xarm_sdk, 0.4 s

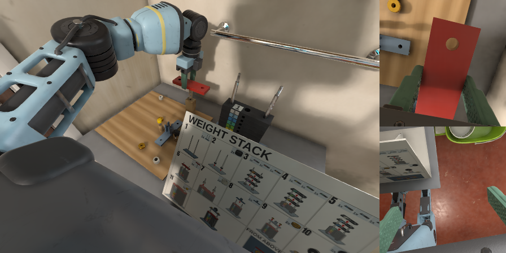R 280 -292 368, 0 0 -100, 0 -100 0, 110. L 660 291 183, 2 10 -100, 99 -13 0, 50. Base. Head 27 48. Camera 173 36 515, 60 30 -74, 45 -89 0
right.set_servo_cartesian([279.8, -292.0, 367.8, -179.8, 0.3, 0.0])
right.set_gripper_position(850)
left.set_servo_cartesian([659.7, 290.6, 183.1, 179.8, -5.7, 82.6])
left.set_gripper_position(385)
base.move(0.0, 0.0, 0.0)
head.move(27.0, 48.0)

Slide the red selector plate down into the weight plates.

left.set_servo_cartesian([659.5, 290.6, 223.1, 179.9, -5.7, 82.6])
left.set_gripper_position(308)
base.move(0.0, 0.1, 0.0)
